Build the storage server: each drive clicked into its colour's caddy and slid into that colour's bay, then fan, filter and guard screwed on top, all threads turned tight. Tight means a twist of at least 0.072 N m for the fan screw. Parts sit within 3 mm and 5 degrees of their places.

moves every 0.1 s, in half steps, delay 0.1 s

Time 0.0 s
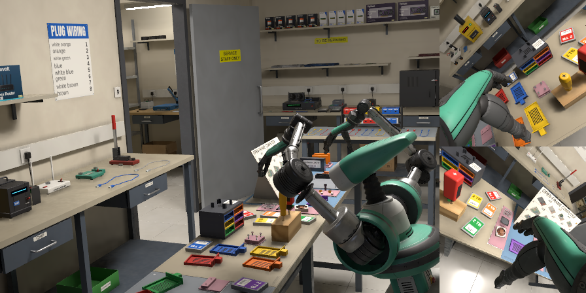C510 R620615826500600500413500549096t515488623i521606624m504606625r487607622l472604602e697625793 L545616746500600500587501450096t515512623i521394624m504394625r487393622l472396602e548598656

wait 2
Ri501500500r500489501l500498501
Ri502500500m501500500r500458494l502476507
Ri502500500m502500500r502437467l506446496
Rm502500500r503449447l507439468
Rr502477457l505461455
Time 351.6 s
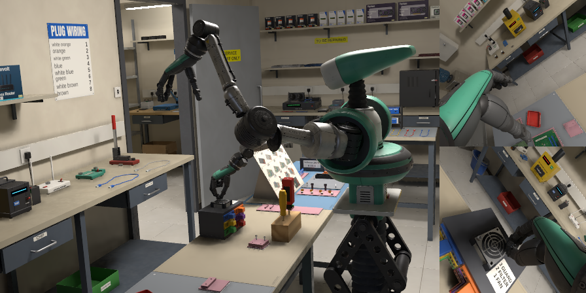C510 R491652808492600504400492497000t516543624i521557626m506557625r490541562l478539556e601587816 L465534669500600500592500461096t515512623i521394624m504394625r487393622l472396602e519553622

Rt499488500m500506500r500500502
Rt500495500m500502500r500500502l501500502
hold
Rt500501500
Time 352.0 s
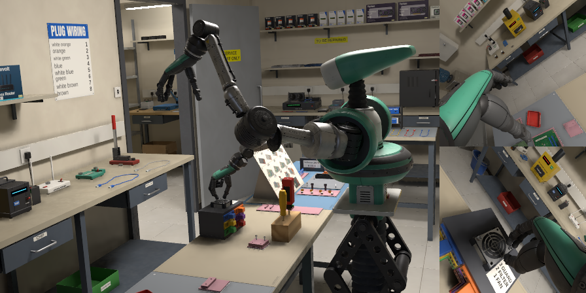C510 R491652808492600504400492497017t515531624i523562626m506563626r490541566l479539560e601587816 L465534669500600500592500461096t515512623i521394624m504394625r487393622l472396602e519553622

Rt500501500r500499501
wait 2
R502498500
R502496500
R500492500
R500488500
R500484500
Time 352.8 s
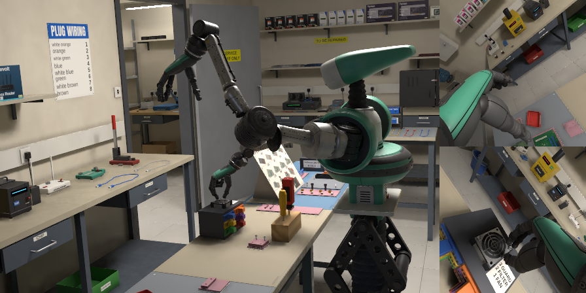C510 R491651808492600504400492497017t515531624i523562626m506562626r490540566l479539560e601587816 L465534669500600500592500461096t515512623i521394624m504394625r487393622l472396602e519553622

R500480500
R500478500
R502476500
R500476500
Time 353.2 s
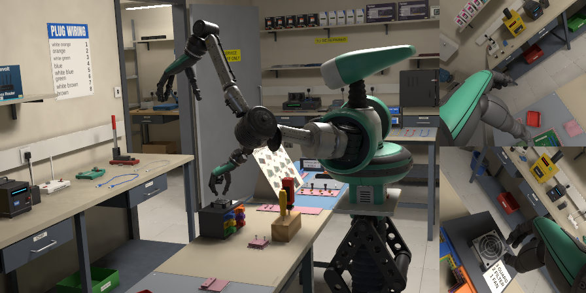C510 R491647808492600504400492497017t515531624i523562626m506562626r490540566l479539560e602585817 L465534669500600500592500461096t515512623i521394624m504394625r487393622l472396602e519553622

R500482500
hold
R500498500
hold
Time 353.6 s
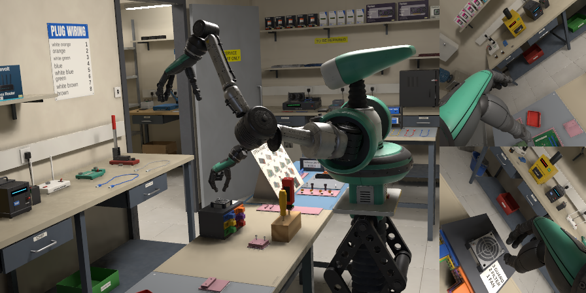C510 R491644808492600504400492497017t515531624i523562626m506562626r490540566l479539560e602585817 L465534669500600500592500461096t515512623i521394624m504394625r487393622l472396602e519553622

hold
R511484486500506500500
R523470471499512498500
R543474448499516498500
R560488428499520498500
